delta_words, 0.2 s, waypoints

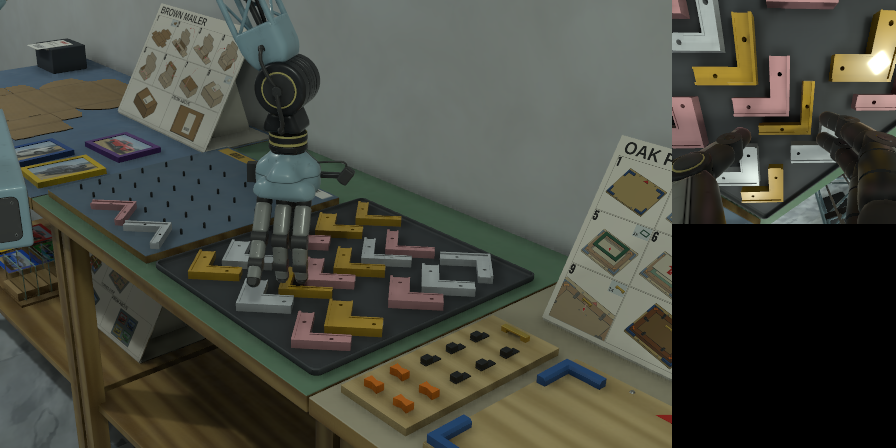R -71 635 1339, -1 100 -3, -14 -3 -99, 89, tips 0 -57 176, 30 54 178, 0 55 179, -30 122 159. Base. Camera 693, 0 40 92, 100 -1 0

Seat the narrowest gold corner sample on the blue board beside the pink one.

R left 2 down 14 away 1 open 1t500500500i500500500m500501500r500503497 B500500500
